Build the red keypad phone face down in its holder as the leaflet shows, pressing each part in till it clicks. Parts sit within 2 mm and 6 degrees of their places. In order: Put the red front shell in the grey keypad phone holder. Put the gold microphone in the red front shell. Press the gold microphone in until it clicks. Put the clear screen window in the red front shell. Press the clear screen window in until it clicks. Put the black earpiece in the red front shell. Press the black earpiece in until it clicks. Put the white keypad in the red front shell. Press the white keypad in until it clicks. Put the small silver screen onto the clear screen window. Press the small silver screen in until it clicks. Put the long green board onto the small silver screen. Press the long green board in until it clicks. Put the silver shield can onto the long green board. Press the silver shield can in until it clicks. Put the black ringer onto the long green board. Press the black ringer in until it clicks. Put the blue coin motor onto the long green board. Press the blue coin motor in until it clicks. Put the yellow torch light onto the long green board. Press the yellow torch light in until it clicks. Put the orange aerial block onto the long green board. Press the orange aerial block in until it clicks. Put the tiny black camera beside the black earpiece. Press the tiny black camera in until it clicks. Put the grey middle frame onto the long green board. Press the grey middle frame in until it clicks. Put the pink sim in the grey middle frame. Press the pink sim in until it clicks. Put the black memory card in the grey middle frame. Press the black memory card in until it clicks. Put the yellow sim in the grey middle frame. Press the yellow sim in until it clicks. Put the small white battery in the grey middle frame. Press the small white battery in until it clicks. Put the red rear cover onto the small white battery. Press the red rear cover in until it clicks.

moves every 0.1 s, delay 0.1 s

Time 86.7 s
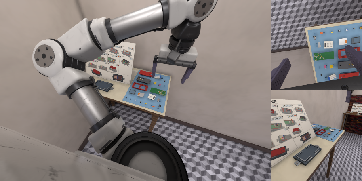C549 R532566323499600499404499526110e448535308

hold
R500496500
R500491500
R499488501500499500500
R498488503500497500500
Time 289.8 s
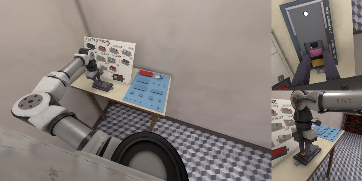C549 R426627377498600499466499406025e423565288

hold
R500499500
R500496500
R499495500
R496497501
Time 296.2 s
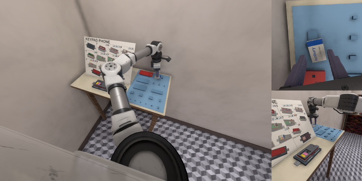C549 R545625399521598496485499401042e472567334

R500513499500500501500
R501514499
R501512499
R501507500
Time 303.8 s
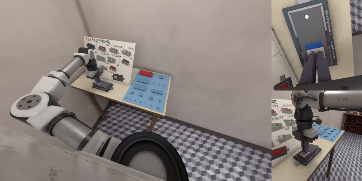C549 R427625377500600499466499406000e422565287

hold
R500502500
R500504500
R500506500
R500507500
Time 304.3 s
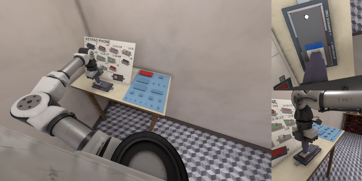C549 R427626377500600499466499406000e422565287

R500506500
R500508500
R500508500499500500500
hold
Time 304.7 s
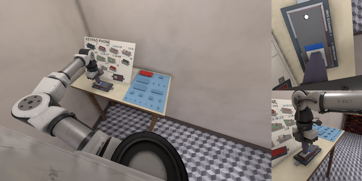C549 R427627377500600499466499406000e422566287

hold
hold
R500503500
R500499500
R500493500
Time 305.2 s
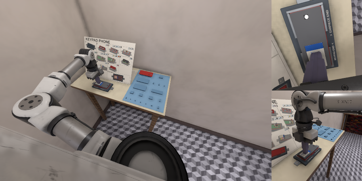C549 R427627377500600499466499406000e422566288

R501488500
R507483498
R516482497
R530486494
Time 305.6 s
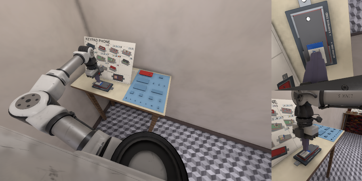C549 R429622377500600499466498406000e423564287

R543493491500500500540
R551498489500500500540
R554499489500500500540
R556500489500500499540
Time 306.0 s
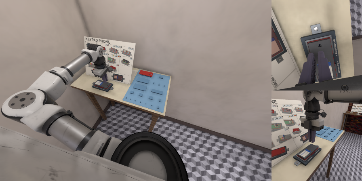C549 R446619373499600499466499406015e423560286

R556501489500500499540
R556501489
R556500489
R556500489
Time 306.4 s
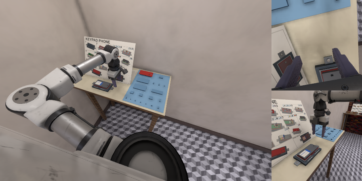C549 R469619368499600499466499406062e425558289

R555500491
R555500499
R554500509
R550501522
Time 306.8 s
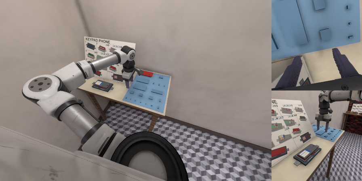C549 R491619366499600499466499406062e430556298

R544501533
R536500542
R530500547
R526500551
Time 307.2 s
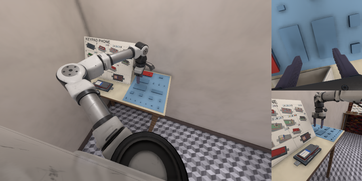C549 R508619380499600498466498406062e444557314

R524501552
R522501550
R520502546
R516506538
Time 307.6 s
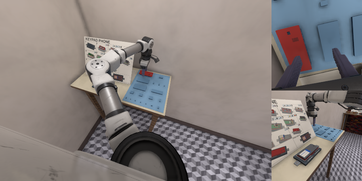C549 R518620400499600498466498406062e461560328

R511510528
R505512516
R501510507
R499506502
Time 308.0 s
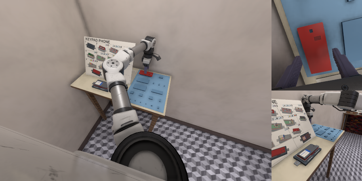C549 R522623410499600498466498406062e474564334

R499502500501500500500
hold
hold
hold
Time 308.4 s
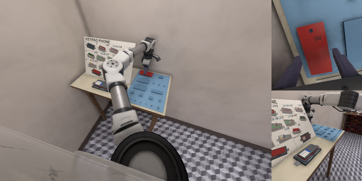C549 R522624410499600499466499406062e474564334

R500504501
R500508500
R500512500
R500513500
R500511500
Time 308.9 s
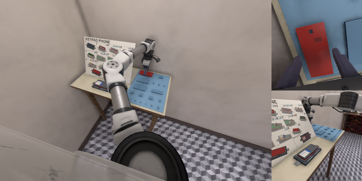C549 R522627410499600499466499406062e474566334

R500507500
R500503500
hold
hold
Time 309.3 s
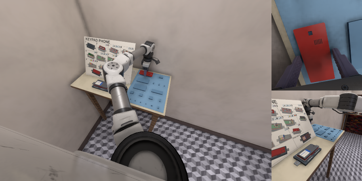C549 R522630410499600499466499406062e474567334

R500500500500500500486
hold
hold
hold
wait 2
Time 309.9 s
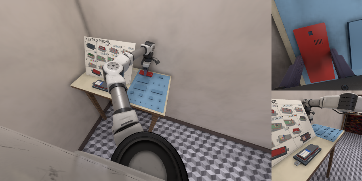C549 R522630410499600499466499406054e474567335

hold
R500500500500500500493
R500500500500500500504
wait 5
R500494500
R500487499
R498479493
R496476484
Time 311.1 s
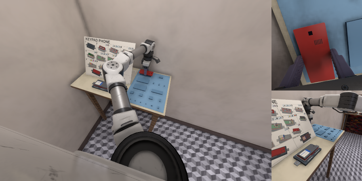C549 R522627410499600499466499406054e474566334

R492479470
R489486456
R487493447
R486498444
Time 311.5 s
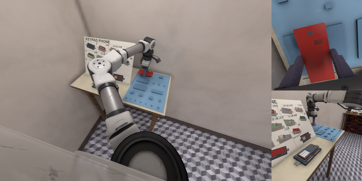C549 R518620396499600500466500406054e463560329

R486500443
R484500444e462498470
R477500451e463498467
R467501460e465499465
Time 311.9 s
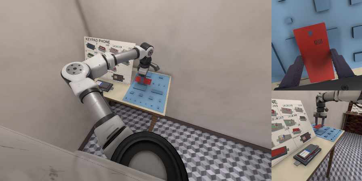C549 R512619374499600500466500406054e446557317

R455501472
R447500483
R443500494
R443501502
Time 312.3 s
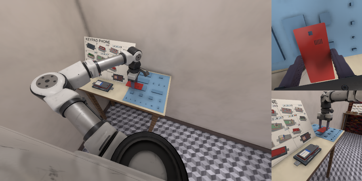C549 R494620364499600500466499406054e432557302

R443500507
R443500509
R443500511
R443501512
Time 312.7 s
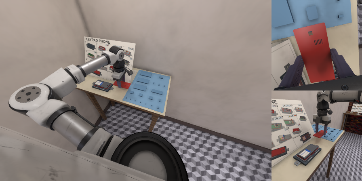C549 R471620367500600499466499406054e425559291

R443500512
R444500512
R446500511500500501500
R451502511
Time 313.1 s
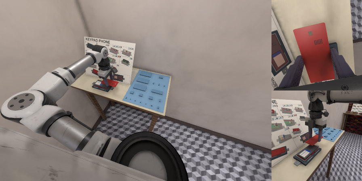C549 R448620371500600499466499406054e422561286

R461507508
R473513506
R486515503
R495512502500500500500
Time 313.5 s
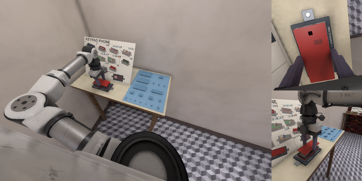C549 R434623374499600499466499406054e422563285

R500506500
R501502500
hold
hold
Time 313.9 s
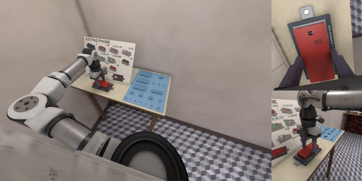C549 R434626375500600499466499406054e422565286

R499502500
R499503500500500501500
R499505500
R500505501
R500504501
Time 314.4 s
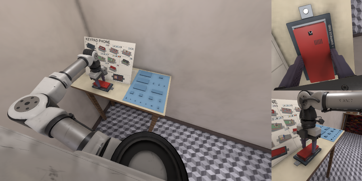C549 R433627375499600499466498406054e422565286

R500503500
hold
hold
R500501500500500500510
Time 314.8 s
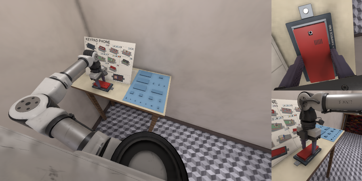C549 R433628375499600499466499406054e422566286

R500501500500500500507
hold
hold
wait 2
R500497500
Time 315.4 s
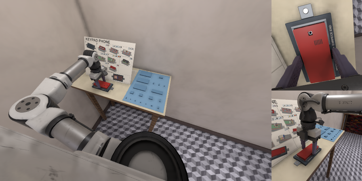C549 R433628375499600499466499406061e422566286

R500492500
R500490500
hold
hold
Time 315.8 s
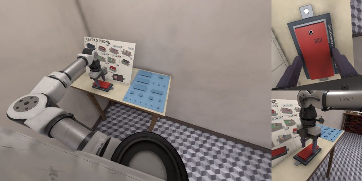C549 R433625375499600499466499406061e422565286

hold
R500500500500501499460
R500500500500501499460
R500500500500500500460
hold
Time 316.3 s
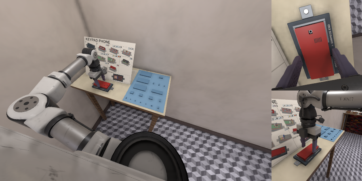C549 R433625375500600499465499406060e422565286

R500500500500500500460
R500500500500500500462
hold
hold
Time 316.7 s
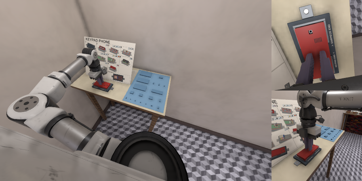C549 R433625375499600499465499406007e422565286

hold
hold
R500501500
R500504500
R500507500
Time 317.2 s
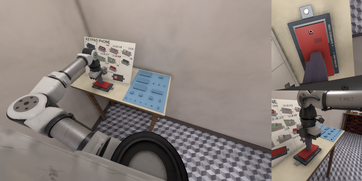C549 R433625375499600499466499406000e422565286

R500508500
R500507500
R500510500
R500512500
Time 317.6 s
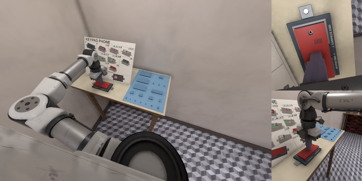C549 R433627375499600499466499406000e422565286

R500514500
R500515500
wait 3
R500506500
R500499500
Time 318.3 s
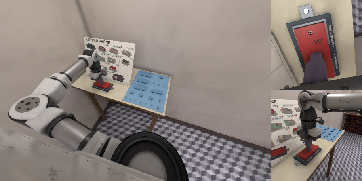C549 R433627375499600500466499406000e421566286

R500494500
R500489500
R499480498
R498473494
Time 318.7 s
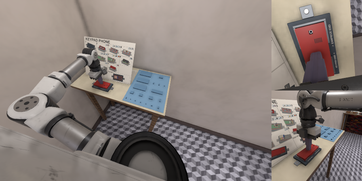C549 R433625375499600499465499406000e422564286

R495468486
R492470479500500500540
R491476477500500500540
R492483479499500500540
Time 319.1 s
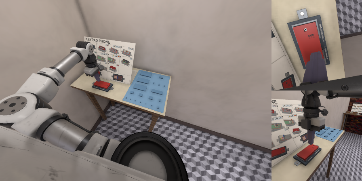C549 R432613370499600499465499406000e421558281

R495490485499500500540
R497494491500500499540
R499498496500500499540
R499499499500500500538
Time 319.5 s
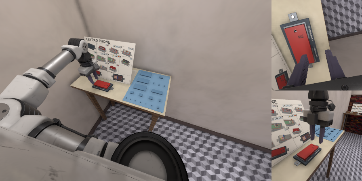C549 R429608363499600499465499406042e419556274

hold
hold
hold
hold
